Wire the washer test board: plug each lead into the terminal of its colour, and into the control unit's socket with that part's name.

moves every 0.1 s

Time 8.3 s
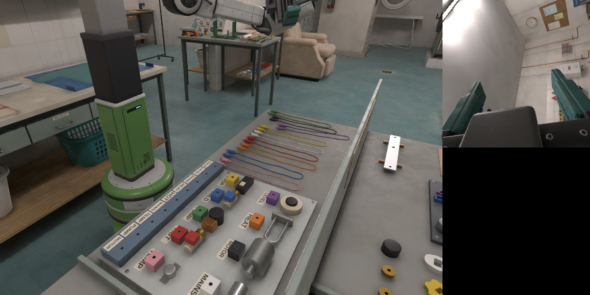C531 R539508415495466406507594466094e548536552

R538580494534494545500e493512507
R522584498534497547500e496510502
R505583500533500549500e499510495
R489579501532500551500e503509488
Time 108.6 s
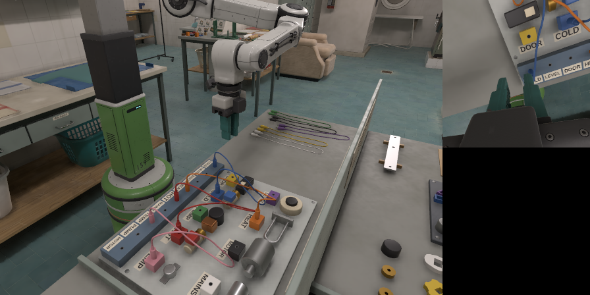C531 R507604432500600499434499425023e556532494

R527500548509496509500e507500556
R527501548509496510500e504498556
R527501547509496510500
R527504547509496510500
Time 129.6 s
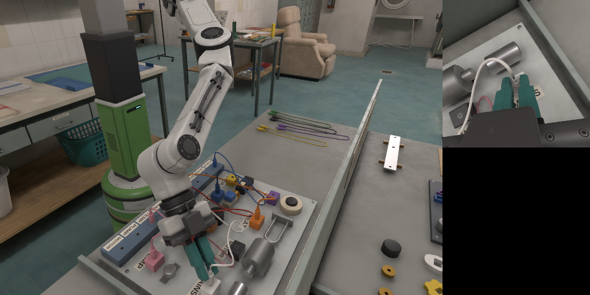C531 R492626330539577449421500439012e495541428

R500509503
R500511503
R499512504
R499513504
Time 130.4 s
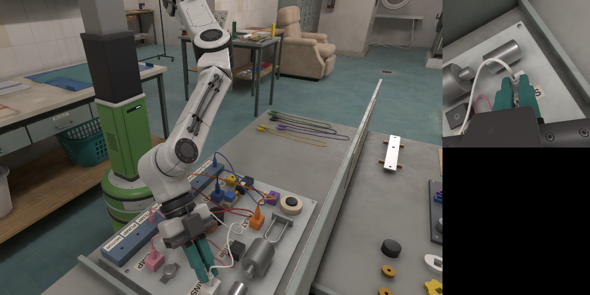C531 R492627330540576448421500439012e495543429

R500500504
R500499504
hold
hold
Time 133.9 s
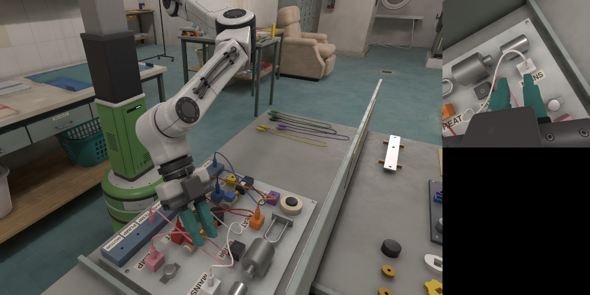C531 R491610341536583456422500437022e510530432

R515476545509497507500
R519487551509497508500e543488529
R520495555509496508500e541491532
R521499557509496508500e540495536
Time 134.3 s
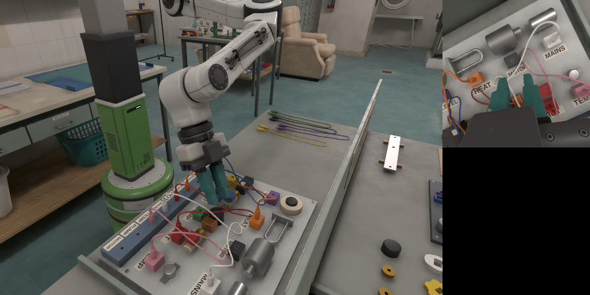C531 R499603361528590468425500434022e528525444

R520501557510497508500e537499538
R520501556509497508500e534499539
R520501556509497508500e532500542
R520501557509496508500e530499544
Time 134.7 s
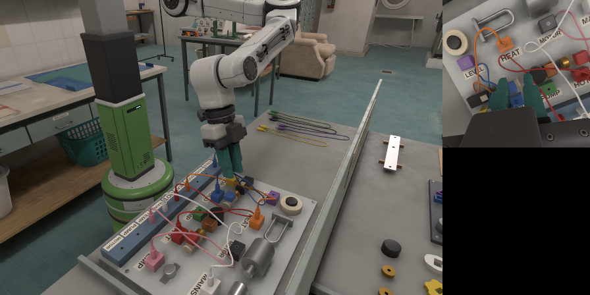C531 R507603384519596481428500431022e543524460

R520500557509496508500e528500547
R520500557509497509500e524501547
R520500556509497509500e522501550
R520500556508497509500e518501550
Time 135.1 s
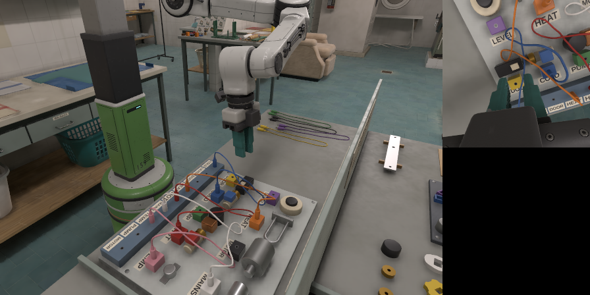C531 R515603408508599493431500427022e553524480

R520500556508496509500e515501551
R520500556508496508500e512501552
R519500556508497508500e509500553
R519499556508497509500e506499554
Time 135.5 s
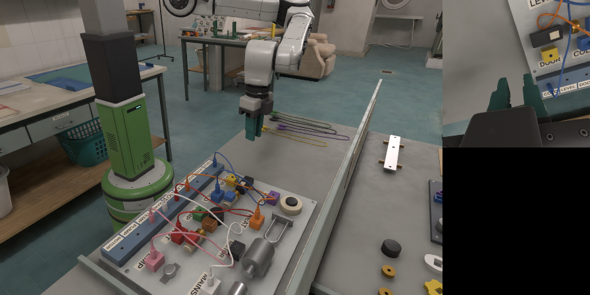C531 R524604431496600504435500424022e558524502

R519499555508497509500e503500554
R519500555508497509500e499501551
R519500555507497509500e496500550
R519502555507497509500e494498548
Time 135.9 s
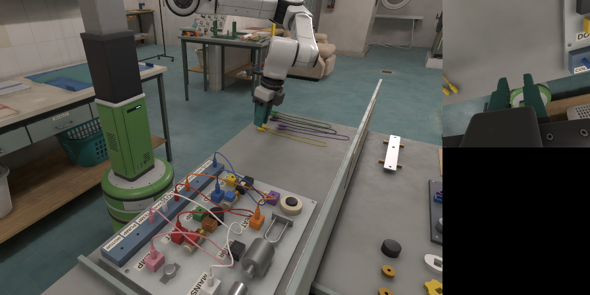C531 R532603454483598514438500421022e558524524

R519505555507497509500e490509547
R519510553507497509500e487517544
R518516551507497509500e486518538
R517522549507497509500e488513528
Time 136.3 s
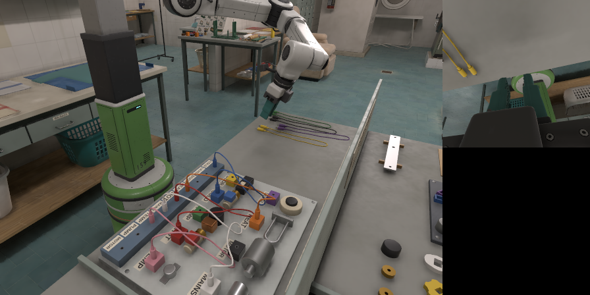C531 R540608477469593522442500419022e553529543

R516526547507496509500
R515529546507497509500
R515529544506497509500
R513526538505498507500
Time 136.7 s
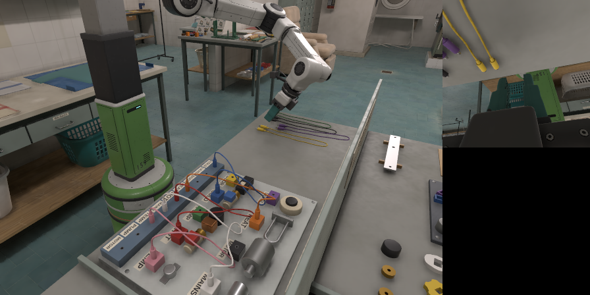C531 R546619496456585528446500416022e549536551

R511521531504498505500
R507515520e498504502
R505508511
R502503504
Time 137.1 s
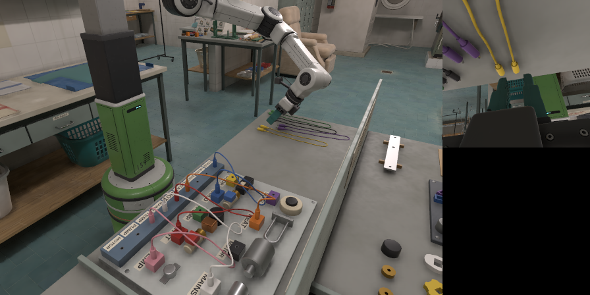C531 R549626505451582530448500415022e547538553

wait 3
R500499500
hold
R500499500
hold
hold
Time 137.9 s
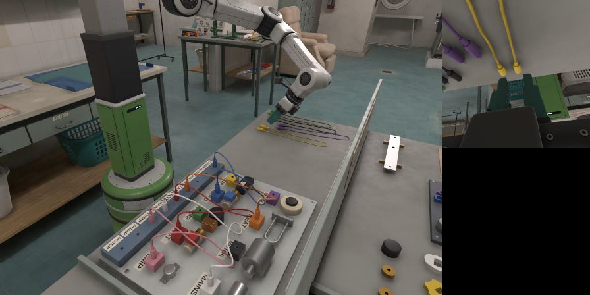C531 R550626506452582530447500415022e547538553

R498501501501500502500
R495504502503500504500
R491507505505500508500
R488510507506500510500
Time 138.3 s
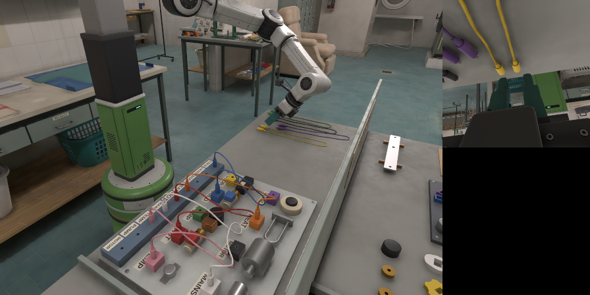C531 R547628507445576534447500415022e548540551

R486513508506501511500
R486514507506501511500
R489516506505500508500
R492516504504500505500
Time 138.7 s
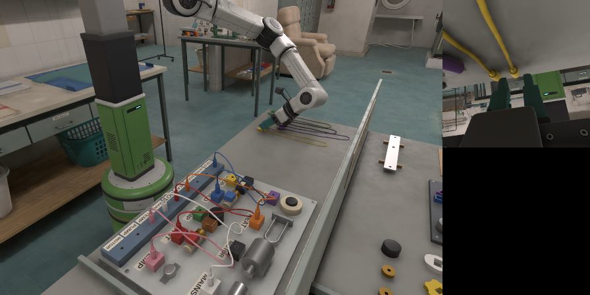C531 R542634510436565540447500415022e547548546

R495512503
R497508502
R499504501
hold
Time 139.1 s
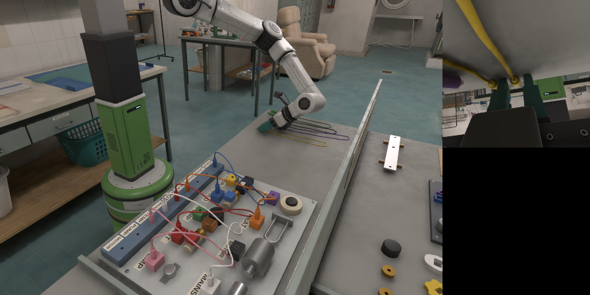C531 R541637510435564541447500415022e546551544

hold
R500500500500500500478
hold
hold
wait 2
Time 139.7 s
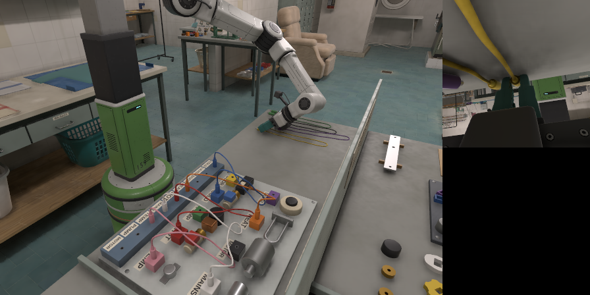C531 R541637510435564541447500415012e546551544

hold
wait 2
R499496499
R498490497499500499500
R497480493498501497500e504484507
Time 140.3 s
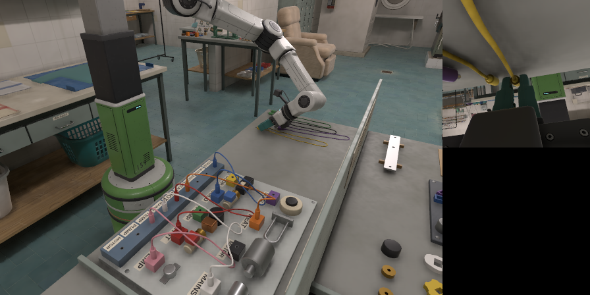C531 R541635509436565540447500415011e547550545

R496472488496502494500e505477511
R494466483494503491500e504473514
R492464478491503488500
R492464475490503486500
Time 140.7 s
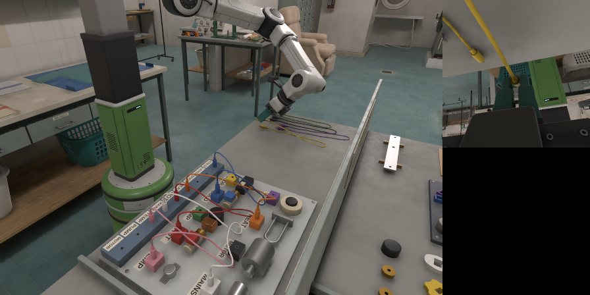C531 R538621502448578536443500418011e548539550

R491466474490504486500
R490468471489504486500
R489471468489504486500e504480501
R488476465489504486500e506485493
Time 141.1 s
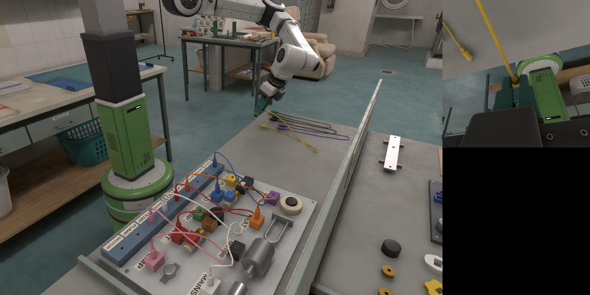C531 R534608489468591525438500421011e549530553

R486481461488504486500e507491487
R485488458488504486500e509496481
R484493457488504486500e510501476
R483498456488504487500e510505470
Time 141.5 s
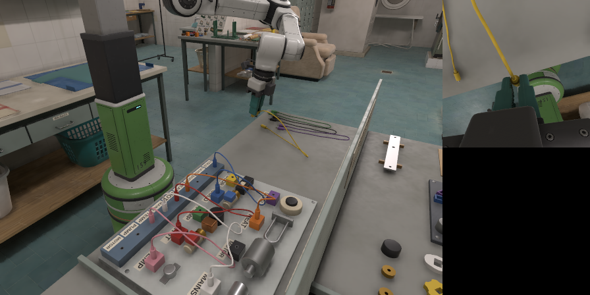C531 R528604472489599510434500425011e553528546

R483499455487504487500e510505467
R483500455487504487500
R483499455487504487500
R483499455487504487500
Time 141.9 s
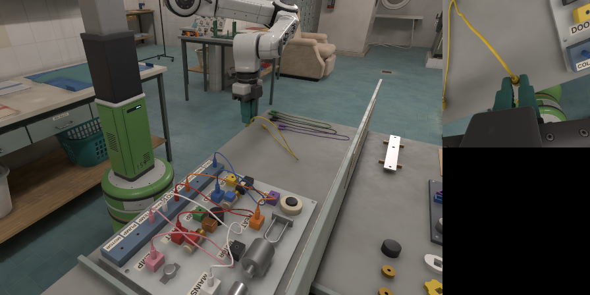C531 R521604453508599492429500429011e557531530

R483499455486504487500
R482499455486504487500e501512453
R482500455486504487500e499511451
R482504456486504488500e495514453
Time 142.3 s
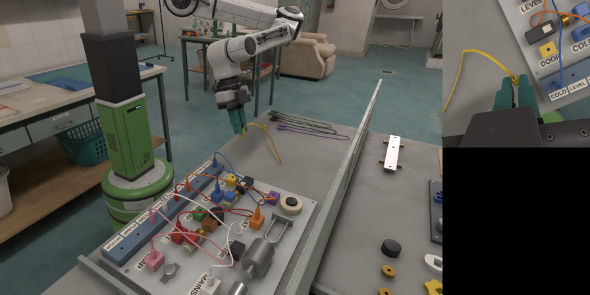C531 R513604434524593472425500434011e557536511

R484510459486504488500e492519458
R486518464487504488500e490524466
R489525470487504489500e487526474
R492529479490504492500e488524485
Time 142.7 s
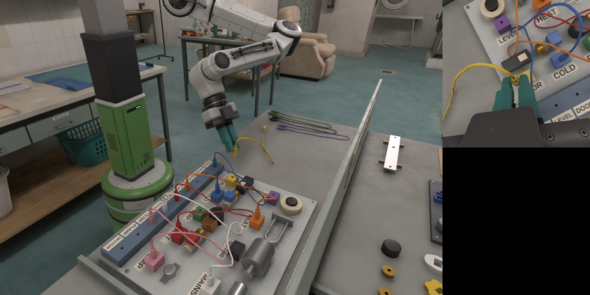C531 R508612420536581454422500438011e553545496

R495528487493503494500e490520491
R497521493496501497500e493514495
R499513497
hold
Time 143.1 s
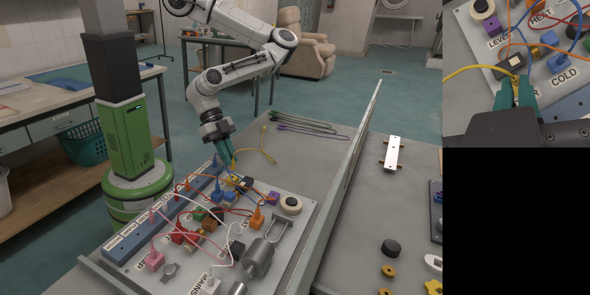C531 R507620417538577449421499439011e550551493

hold
hold
R500500500
R500503500
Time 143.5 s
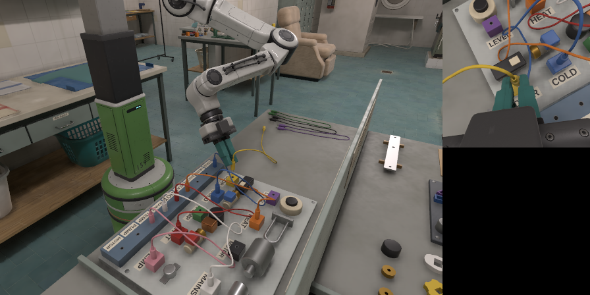C531 R507620417538577449421499439011e550551493

R500509501500500499500
R500513501
R500513500
R500510500
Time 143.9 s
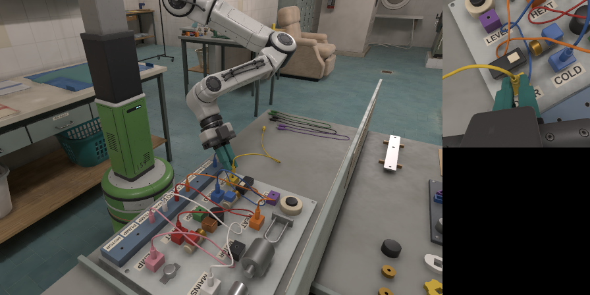C531 R507625417539577449421500439011e549554493

R500509501
R499508502
R499509502
R499510502e499501498
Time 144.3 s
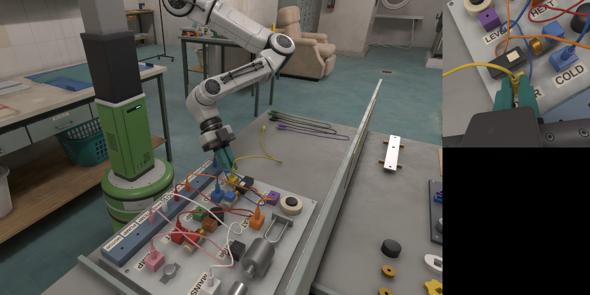C531 R507626417540575448421500439012e548555494

R499512502
R499512502
hold
hold
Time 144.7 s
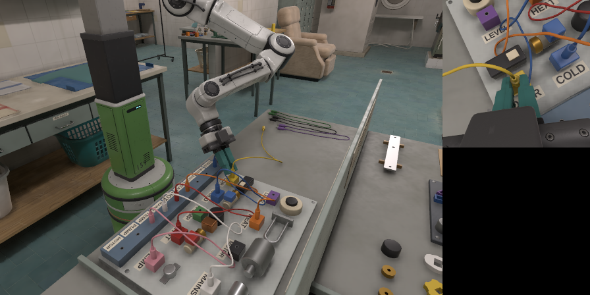C531 R507628417540575448421500439012e548556493

R500503502
R500499502
R500498502
hold
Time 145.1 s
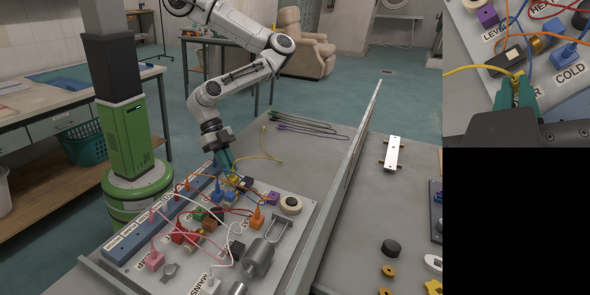C531 R507628417539577449420500439012e548555494

hold
R500500500500500500500
hold
hold
hold
R500500501500500500511
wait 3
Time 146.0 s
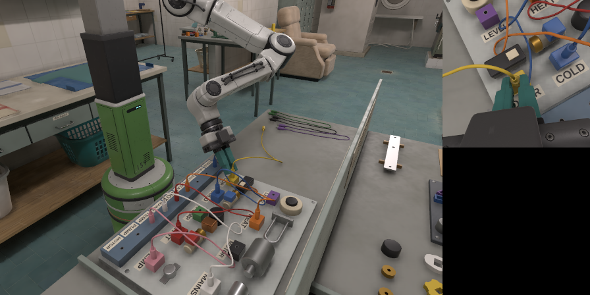C531 R507628417539577449420500439016e548555494

R500499500
hold
hold
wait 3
R499501500
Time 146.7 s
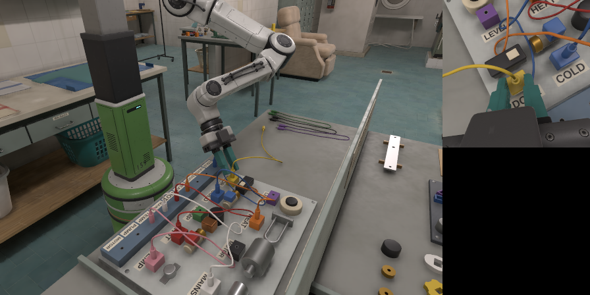C531 R507627417539577449420500439023e548555494

hold
R500500500501500499500
R500500500
R500500499500500500500
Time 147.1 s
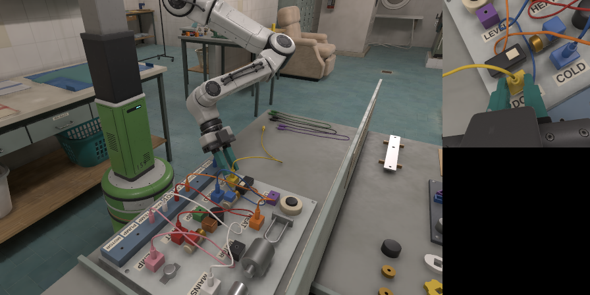C531 R506628417539577450420501439023e548555493

hold
Re499505505
Re495516514
Re491525523
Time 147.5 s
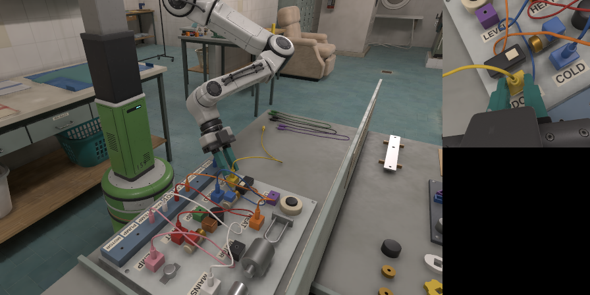C531 R506628417539577449420500439023e547558496

Re487529527
Re484530527
Re482529526
Re480528524
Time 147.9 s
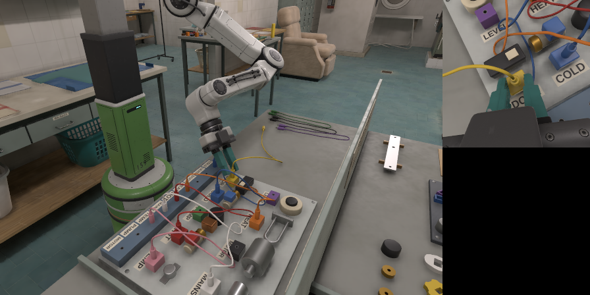C531 R506628417539577449420500439023e541570507

R499497502e485520518
R497492505e493508510
R496483509501501501500
R495474512503503502500
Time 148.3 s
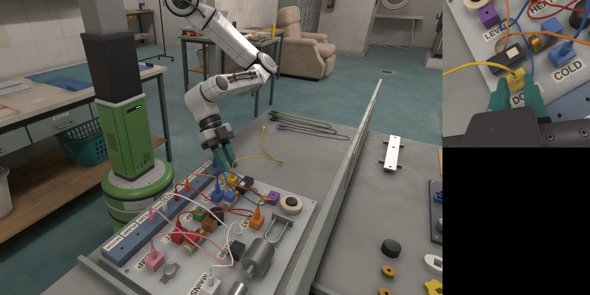C531 R505624419538577450420500440023e538574512

R496468515507505504500
R498465516511508507500
R503467520513510508500
R508471525514510508500e521469511
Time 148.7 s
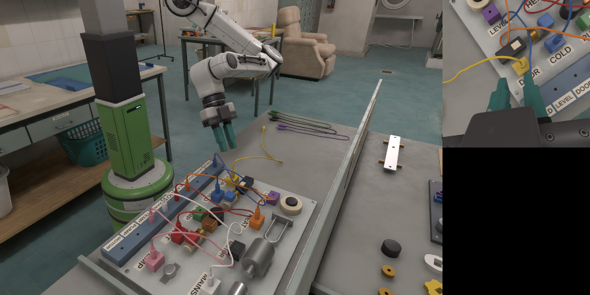C531 R505611426526586457414501449023e544566514

R512478531515510508500e519468518
R515486535515511508500e515469526
R517493539515511507500
R518497541516511507500
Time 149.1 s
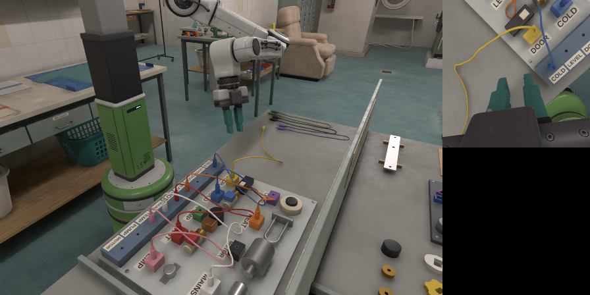C531 R511604440511596474407501463023e550554524

R519500541516511506500
R520501541516511505500
R520503542516510504500
R519505542517510504500
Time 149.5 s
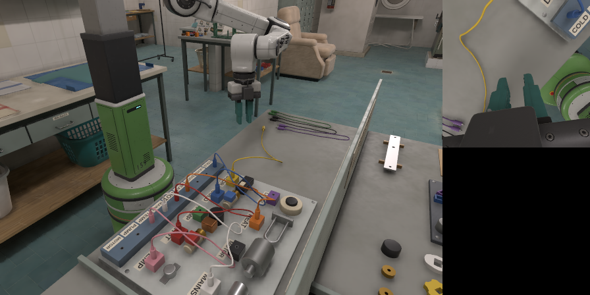C531 R519604457502600495402500478023e552544536

R519508541517511503500e503479512
R519511540517511502500e504479509
R519514539517511501500
R519517537517511501500
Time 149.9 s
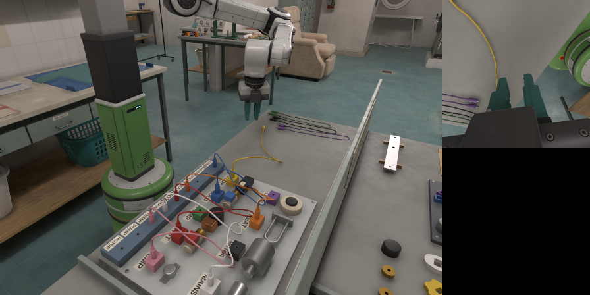C531 R527609474499598519400501494023e553537540

R519520536517511500500
R519521535517510499500
R518522534516510498500
R518522534516511498500
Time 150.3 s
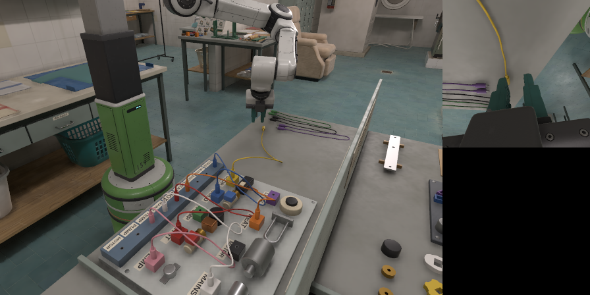C531 R535618489504591542400501509023e554535539

R518520532514510498500
R516518528512507498500
R511514521508504499500
R507509513503502499500
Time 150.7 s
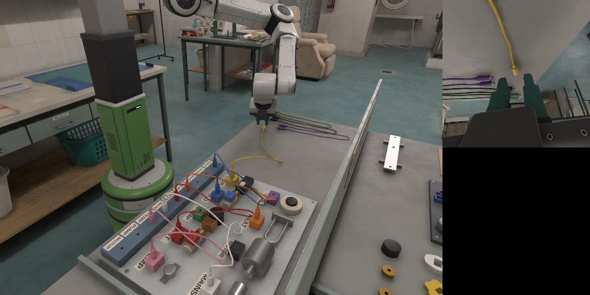C531 R541626501511582556402500520023e554536537

R504504507
R501501502500501500500e501497499
hold
R500500499500500500500
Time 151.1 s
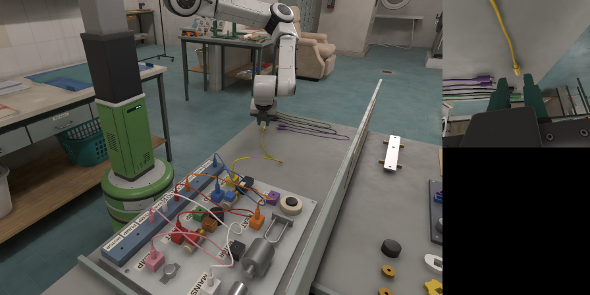C531 R542627502513582556402500522023e554535537

hold
R500500501
R500501503502500499500
R501503506505499499500
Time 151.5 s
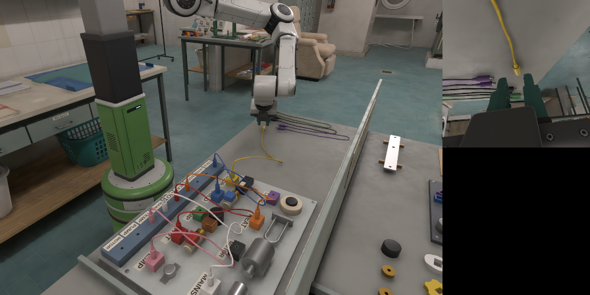C531 R542627503513581557402501521023e554535537

R502507511509499498500
R503509515512499498500
R503512516513499498500
R503514516512498498500
